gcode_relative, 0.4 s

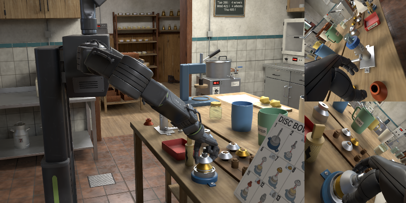R 455 -279 76, -1 1 -100, 93 36 0, 53, tips 12 5 105, 20 71 106, 5 71 105, -8 34 48, -18 34 43. L 320 422 122, 0 0 -100, -71 71 0, 44, tips 13 -11 105, 20 -68 106, 5 -68 105, -9 -34 56, -18 -33 50. Base. Camera 157 -1349 546, 10 97 -23, 99 -11 -2

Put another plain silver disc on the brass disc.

T1 G91 G1 X0.0 Y-0.2 Z-12.5 A0.0 B0.0 C0.0 S38.5
T2 G91 G1 X0.0 Y0.0 Z0.0 A0.0 B0.0 C0.0 S44.6
